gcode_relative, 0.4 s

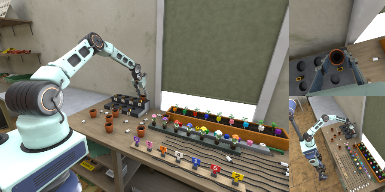R 779 59 120, 43 1 -90, 1 -100 -1, 52. Base. Camera -146 -483 516, 81 47 -35, 50 -87 -1

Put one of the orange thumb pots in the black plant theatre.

G91 G1 X0.2 Y0.1 Z-1.0 A0.1 B0.4 C0.0 S71.4
